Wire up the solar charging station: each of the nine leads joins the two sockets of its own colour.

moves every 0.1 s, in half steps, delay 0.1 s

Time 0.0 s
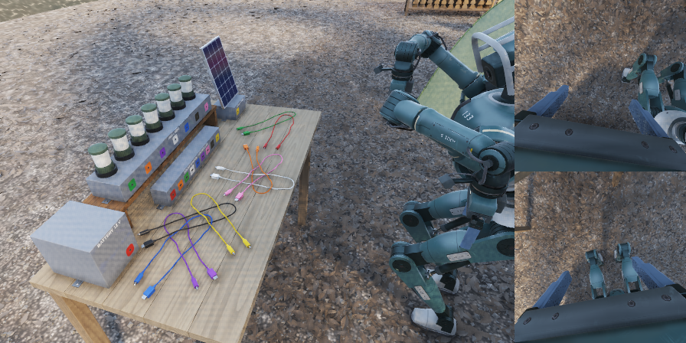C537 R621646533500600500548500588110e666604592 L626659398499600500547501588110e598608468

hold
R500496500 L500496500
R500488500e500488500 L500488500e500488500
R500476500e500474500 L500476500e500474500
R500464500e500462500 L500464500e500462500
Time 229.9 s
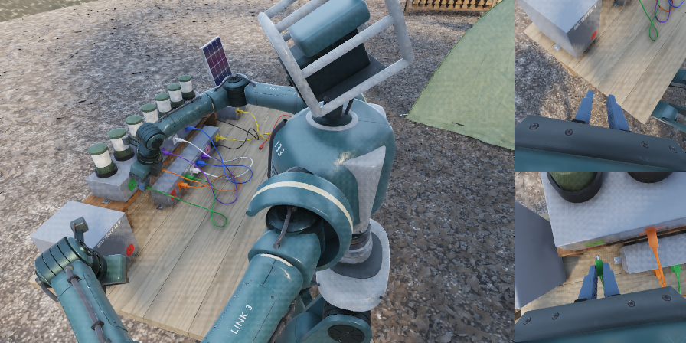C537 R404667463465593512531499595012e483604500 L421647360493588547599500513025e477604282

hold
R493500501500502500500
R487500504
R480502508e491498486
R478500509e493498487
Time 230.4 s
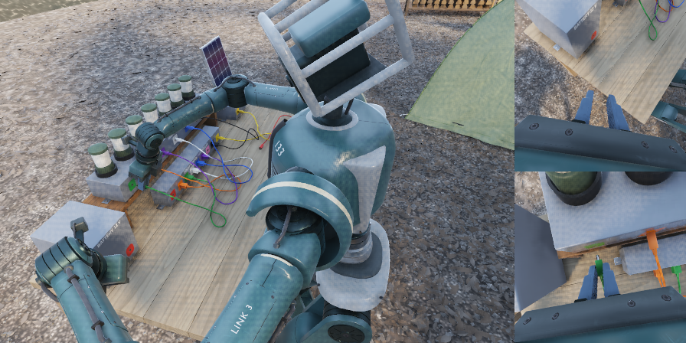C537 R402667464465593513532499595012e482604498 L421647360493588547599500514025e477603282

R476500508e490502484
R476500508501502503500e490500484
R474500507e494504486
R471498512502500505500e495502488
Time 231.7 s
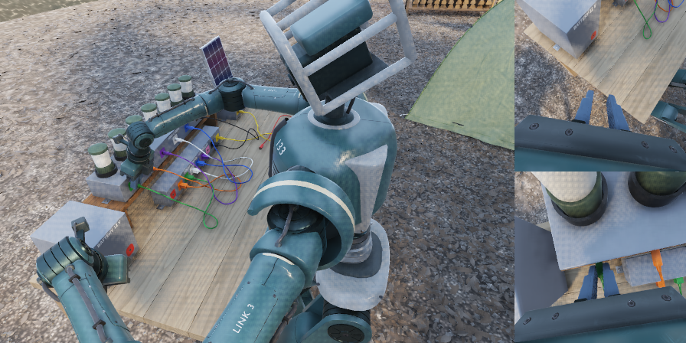C537 R396667466465593513532499595012e480604494 L421646360493588547599501514025e478603282

R504500497499502502500
R504500497
R504500497500500500500
hold
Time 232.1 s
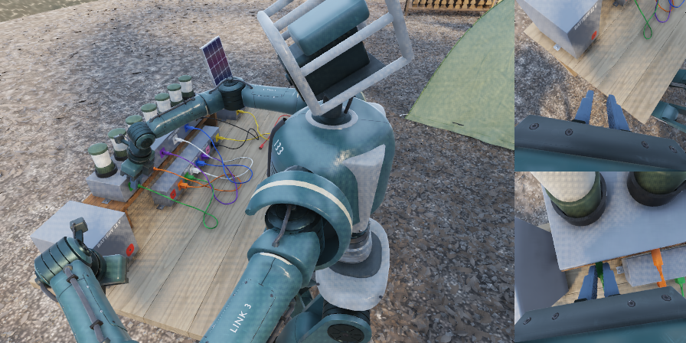C537 R396667466464592513533499595012e480604495 L420647360493588547599500514025e477603282

hold
R497500501
R492500503
R495500502
R500500500500500500513
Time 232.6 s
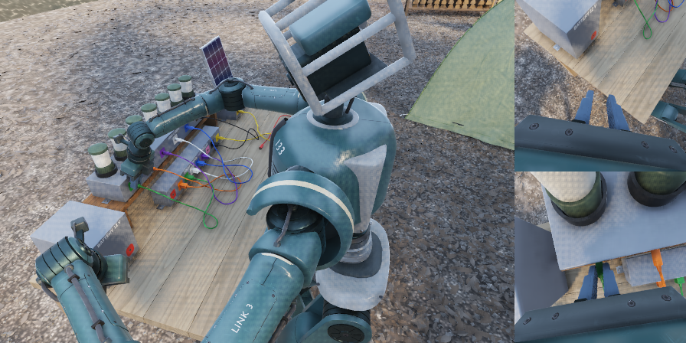C537 R396667466465593513533499595012e480605494 L421646360493588547599501513025e478603282

hold
hold
hold
hold
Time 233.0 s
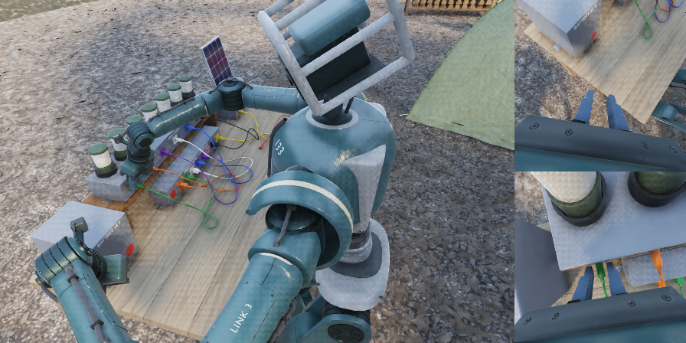C537 R396667466465593513532499595025e480605495 L421647360493588547599500513025e478603282

hold
R504494500
R511482497
R523464494
R540454496500498500504
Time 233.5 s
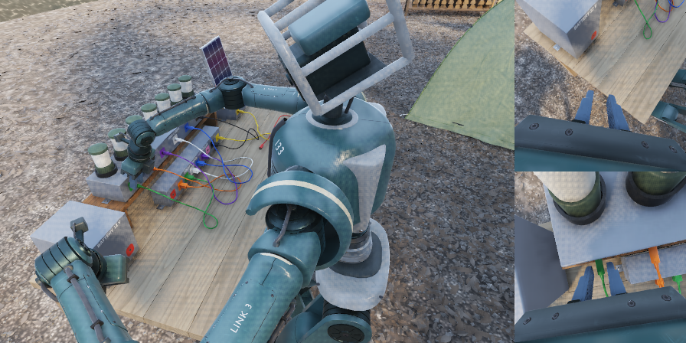C537 R398664465465593513532499595025e481603497 L421647360493588547599500513025e478603282

R564458502500492500500e536470557
R587472511500488500500e549472570
R602492525500482500500e567484584
R610506541501478498500e582496589
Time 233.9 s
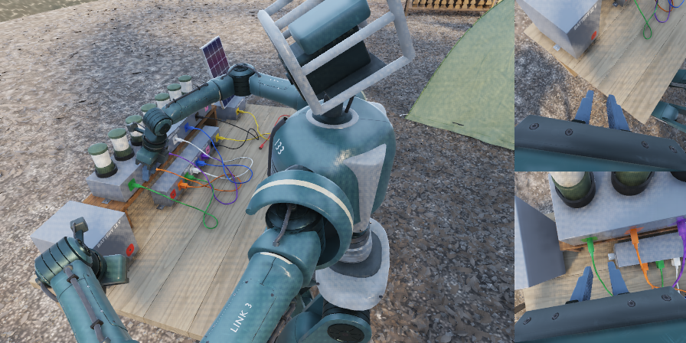C537 R414657467463592510525499597029e491597511 L421647360493588547599500513025e478603282

R607512559501472498500e597502591
R599516574500466500500e611504586
R593518586498464499500
R588518590499462497500
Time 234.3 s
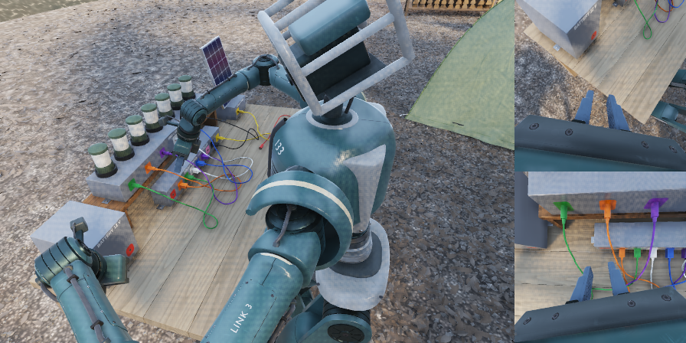C537 R435660481462592502502499600029e513598528 L421646360493588547599500513025e478603282

R588518592501462498500
R588516590500462500500
R588514590500462500500
R586514591500462500500
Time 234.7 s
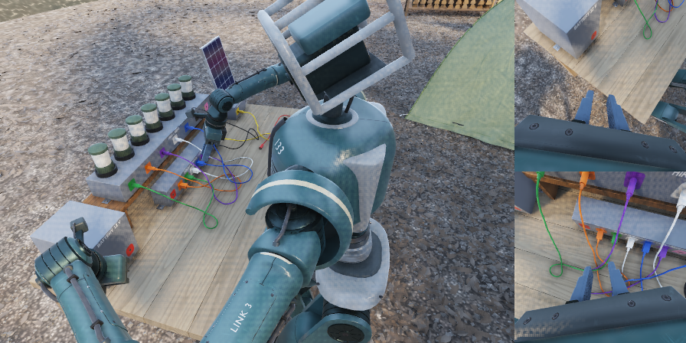C537 R454663500463593491475499597029e541601537 L421647360493588547599500513025e478603282

R586516591500462500500
R588516592500462500500
R588514592502462501500
R588516592502462501500
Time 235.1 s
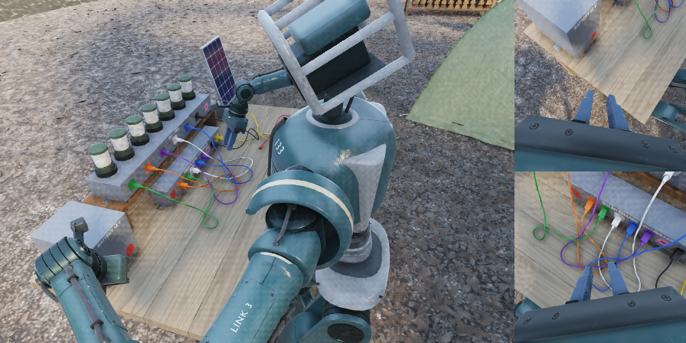C537 R472666519467592482451500587029e564603536 L421647360493588547599500513025e478603282

R587516594500462500500
R589516593501460498500e551504484
R589516593503460499500e540506484
R588518592502462501500e529506488
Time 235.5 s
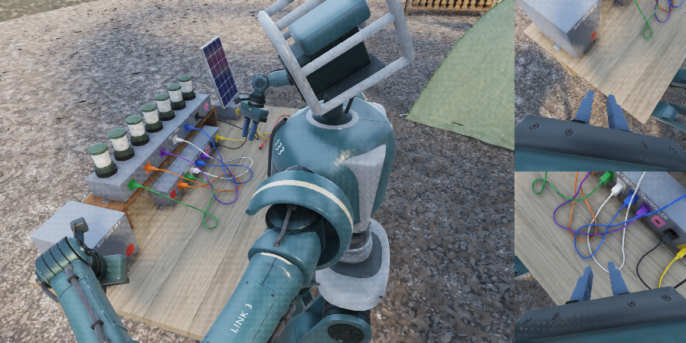C537 R491670539474593473429500570029e576603533 L421647360493588547599500513025e478603282

R587522589502462501500e515502492
R586532587502462501500e502500496
R580546577502464501500e489500503
R570558565500468500500e478502507
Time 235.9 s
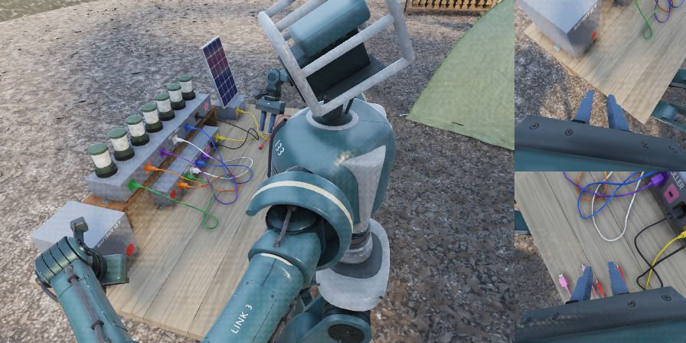C537 R509676556480592467413499550029e578603532 L421646360493588547599501513025e478603282

R552562547501472498500
R535556532503476499500
R519540516503482499500
R508522506502490501500
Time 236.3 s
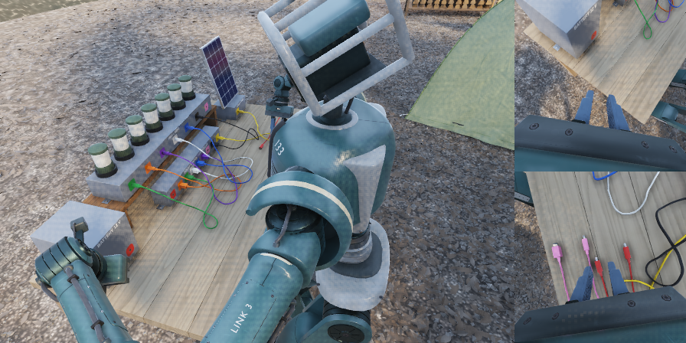C537 R518687563487593464406500534029e572604534 L421647360493588547599500513025e478603282

R504510502
hold
hold
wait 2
R498508499501498498492
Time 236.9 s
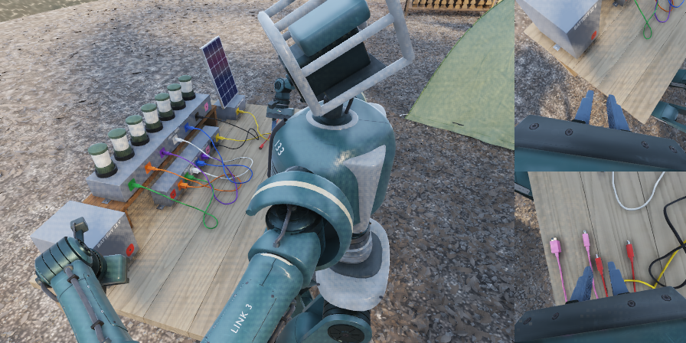C537 R518688564487593465405499533029e571604534 L421647360493588547599500513025e478603282

R499518497501496498500
R499536497501496498500
R502546496501496498500
R502548496501496498500
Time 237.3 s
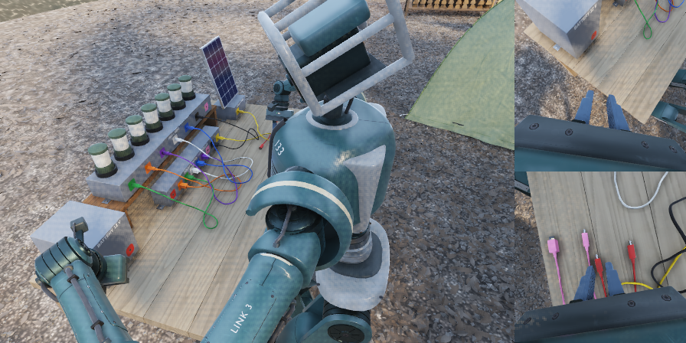C537 R518693563489593465405500530021e567605535 L421647360493588547599500513025e478603282

R501538498
R500526500
R500514500500500500500
R500508500500500500479
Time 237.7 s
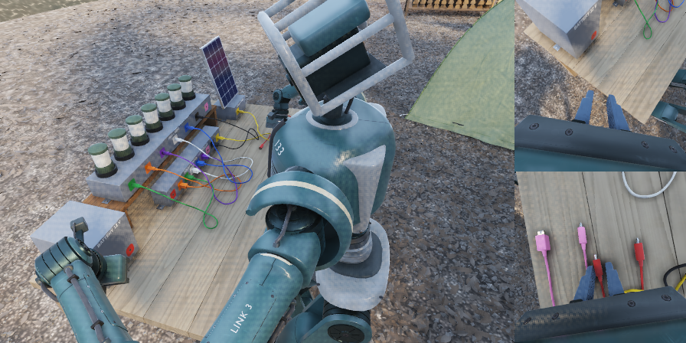C537 R518700563490593465404501529021e564606536 L421647360493588547599501513025e478603282

hold
hold
hold
hold
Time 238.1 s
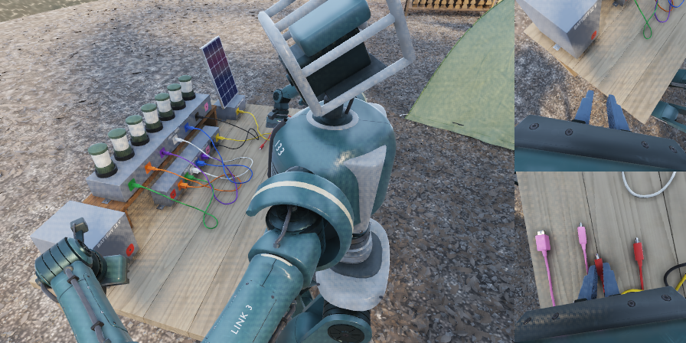C537 R518700563490593465404501529012e564606536 L421647360493588547599500513025e478603282

hold
R498504499
R498494499
R496474495
R492450489500504500500
R484434474500508500500
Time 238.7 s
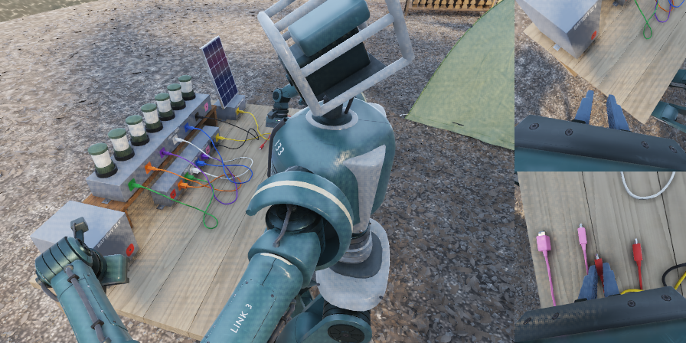C537 R518696562490593465404501529012e568605535 L421647360493588547599500514025e478603282

R475430460499514502500
R464440439497522501500
R457456422497530501500e545500483
R451472407498534499500e535502484
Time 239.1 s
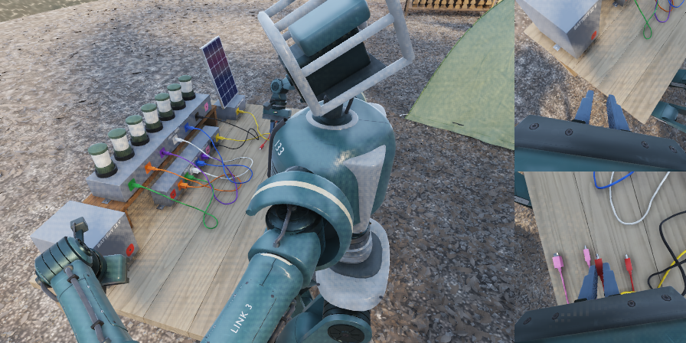C537 R511684552485593466409500541012e578603532 L421647360493588547599500513025e477603282

R446480403498538499500e524500488
R443484397498540499500e514498491
R443486397498540499500e504502497
R442486398499540502500
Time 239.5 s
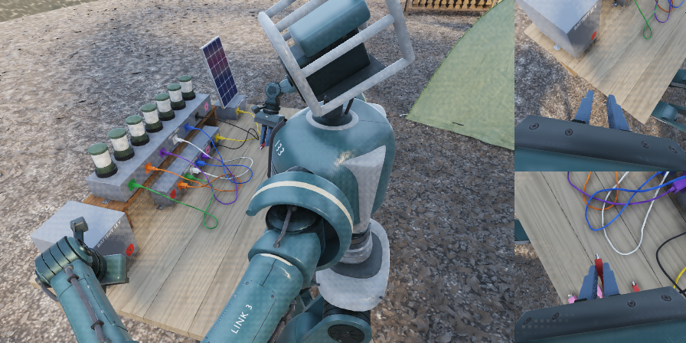C537 R500679532477593472423500564012e581604530 L421646360493588547599500513025e477603282

R441488400500540500500
R438490403498542499500
R430492408498546499500
R426496412498548499500
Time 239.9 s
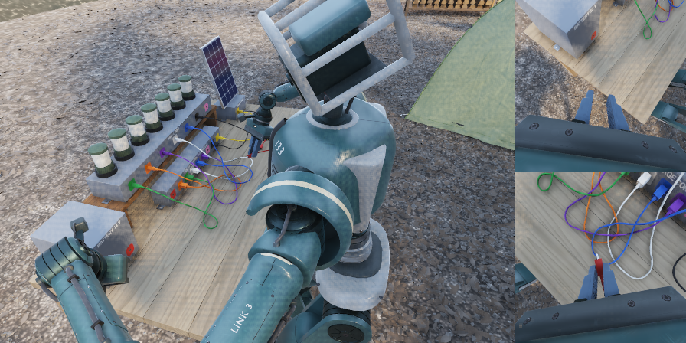C537 R487677512469593480445500583012e573603534 L421647360493588547599500513025e478603282

R423498413498548499500
R422498415498548499500
R424498416500548500500
R423498418500548500500e354504495
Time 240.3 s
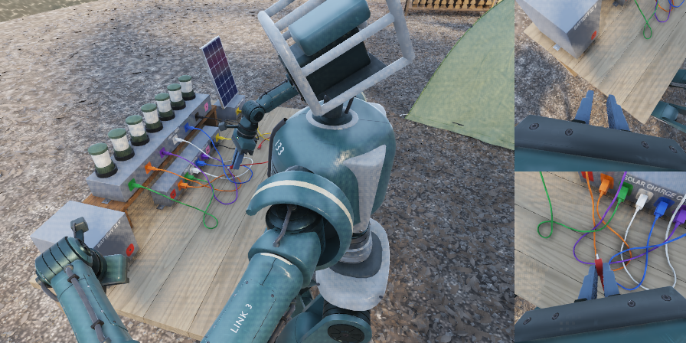C537 R471677494465593491475500597012e548605537 L421647360493588547599501514025e478603282

R421500421499548502500
R419508434500548500500
R418520449500544500500
R417530469500538500500
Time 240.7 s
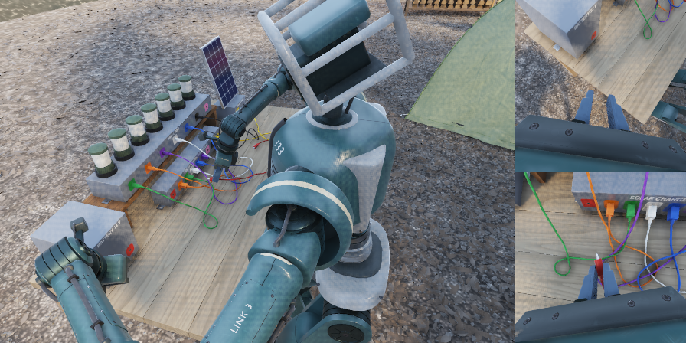C537 R454678479463593504508499600012e518608531 L421647360493588547599501514025e478603282

R421540484500532500500
R430548496500524500500
R443552502500516500500e455524466
R457546505499508502500e472518476
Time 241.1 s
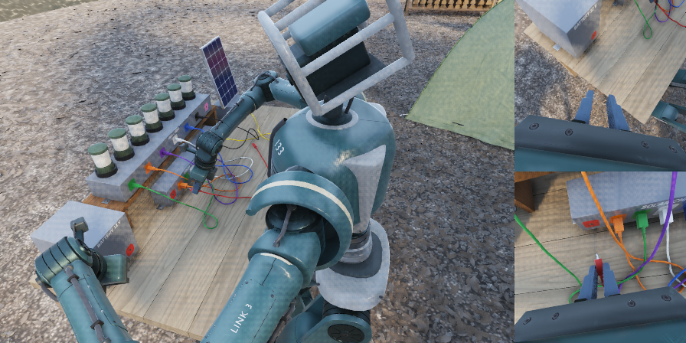C537 R439686476465593512529499596012e504614522 L421647360493588547599501514025e478603282

R468534506
R477522506
R481508506500500500500
R487502504
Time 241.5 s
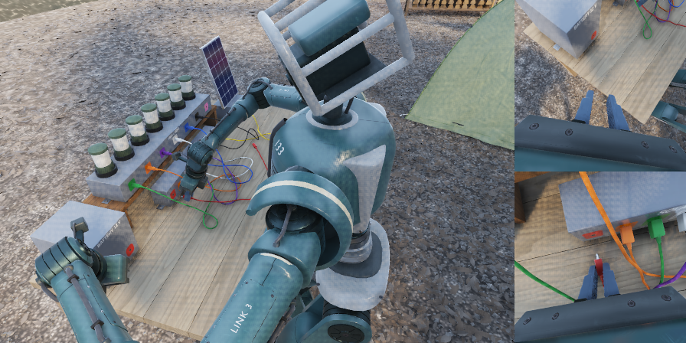C537 R432693477465593512531499595012e501616519 L421647360493588547599500513025e478603282

R491500504
R495500502
hold
hold
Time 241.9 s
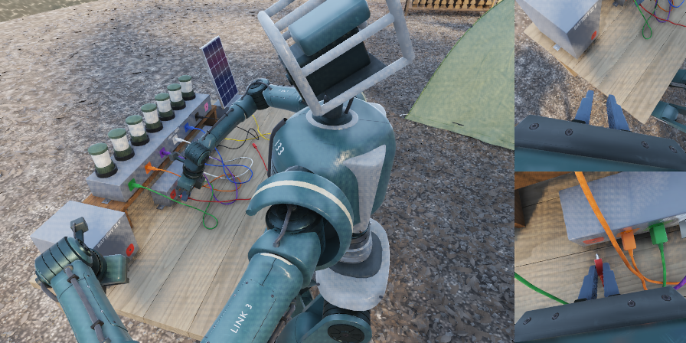C537 R430693477465593512531499595012e501616519 L421647360493588547599500513025e478603282

hold
R494498504
R486496506
R478496507502502501500
R477498506
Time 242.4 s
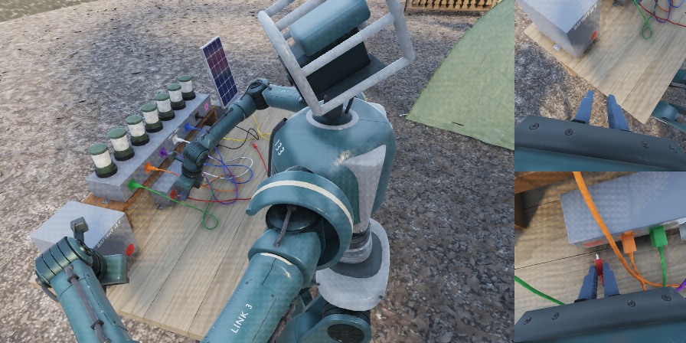C537 R428692478465593513531499595012e500616518 L421647360493588547599500514025e478603282

R476500508
R476500508499500502500
R475500510500500504500
R469498511
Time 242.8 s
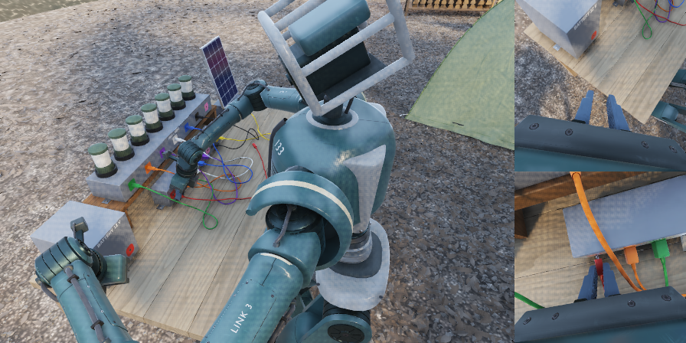C537 R424692479465593513532498595012e498617517 L421646360493588547599501513025e478603282

R467498512501500507500
R467498512503500508500
hold
hold
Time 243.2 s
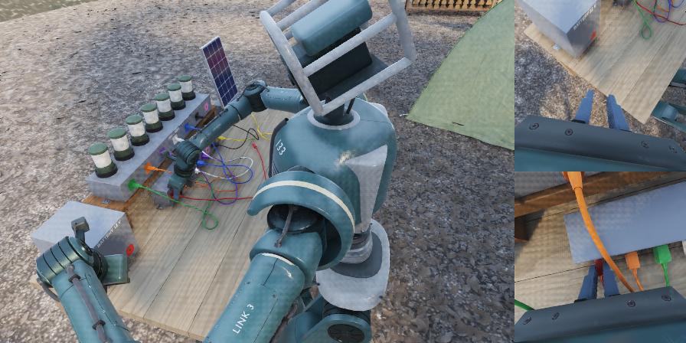C537 R423693480465593513532498595012e498617516 L421646360493588547599501513025e478603282

hold
R480498508501500507500
R489498503500500504500
R497498501e501492503
R504498497499500502500
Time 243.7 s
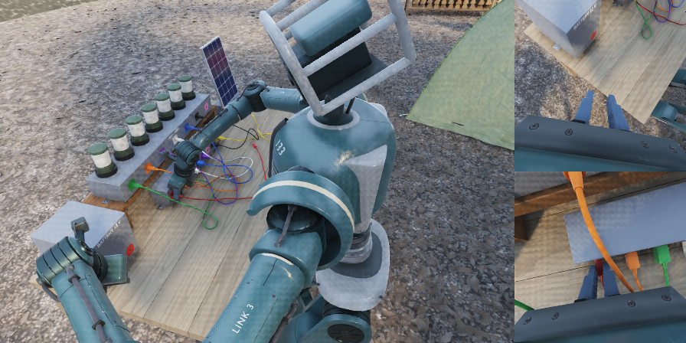C537 R423693480465593513532498595012e498617516 L421647360493588547599501514025e478603282

R505498498
hold
hold
R497498501
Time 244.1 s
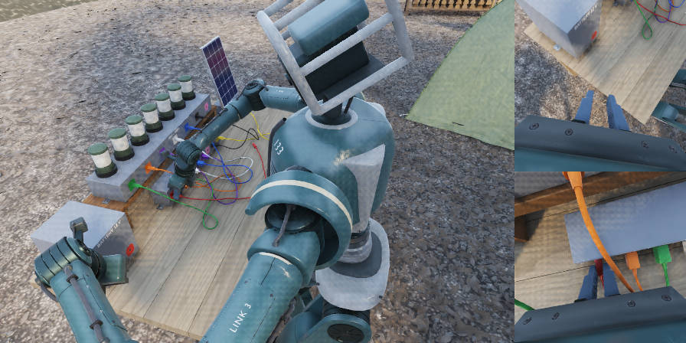C537 R423693480464593513531499595012e498616517 L420647360493588547599500514025e477603282

R492498503
R495498502
R499500502502500501513
R500500500
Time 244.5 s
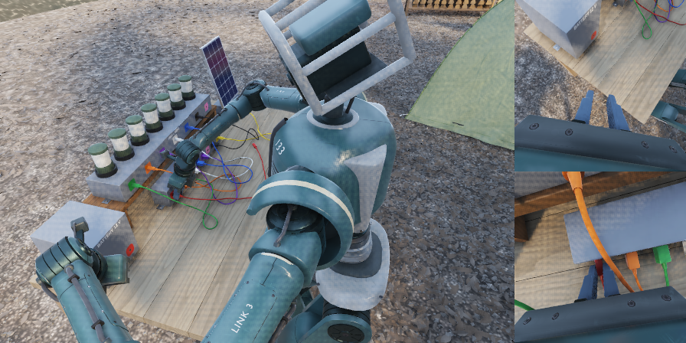C537 R423693480465593513532499595012e498616516 L421647360493588547599501513025e478603282

hold
hold
hold
hold
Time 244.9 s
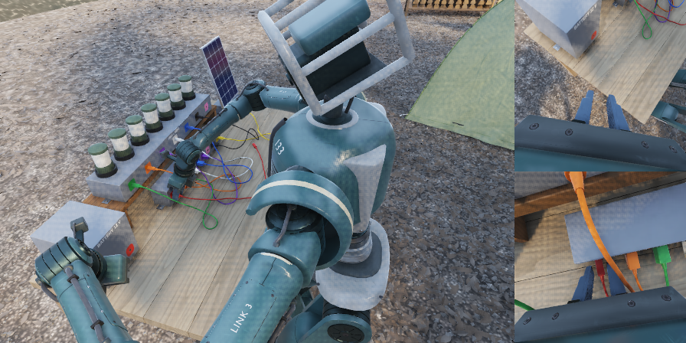C537 R423693480465593513531498595025e498616516 L421647360493588547599500513025e478603282

R502492501
R504480500
R507458499
R511440497500500500504
R513424496
